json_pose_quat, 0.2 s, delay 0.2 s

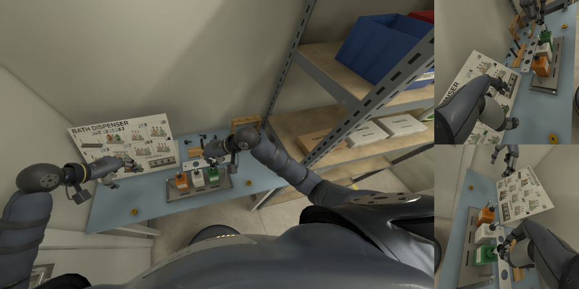R 405 -66 195, 2 2 -100, 50 87 2, 2, tips 16 34 124, 16 58 125, 7 45 63, -10 43 56, -22 42 51. L 411 274 216, 0 0 -100, -71 71 0, 62, tips 15 -8 125, 24 -85 125, 6 -85 125, -10 -40 66, -21 -39 60. Base. Camera 120 -17 739, 56 -13 -82, -23 -97 0
{"right": {"position": [0.405, -0.066, 0.195], "rotation": [0.006, 0.258, 0.966, 0.010], "gripper": 0.002, "thumb": [0.016, 0.034, 0.124], "index": [0.016, 0.058, 0.125], "middle": [0.007, 0.045, 0.063], "ring": [-0.010, 0.043, 0.056], "little": [-0.022, 0.042, 0.051]}, "left": {"position": [0.411, 0.274, 0.216], "rotation": [0.001, -0.384, 0.923, -0.002], "gripper": 0.062, "thumb": [0.015, -0.008, 0.125], "index": [0.024, -0.085, 0.125], "middle": [0.006, -0.085, 0.125], "ring": [-0.010, -0.040, 0.066], "little": [-0.021, -0.039, 0.060]}, "base": [0.000, 0.000, 0.000]}

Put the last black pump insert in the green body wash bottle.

{"right": {"position": [0.405, -0.066, 0.185], "rotation": [0.007, 0.258, 0.966, 0.011], "gripper": 0.000, "thumb": [0.016, 0.047, 0.120], "index": [0.018, 0.045, 0.121], "ring": [-0.010, 0.043, 0.055], "little": [-0.021, 0.041, 0.051]}, "left": {"position": [0.411, 0.275, 0.216], "thumb": [0.015, -0.009, 0.125], "index": [0.024, -0.086, 0.125]}}
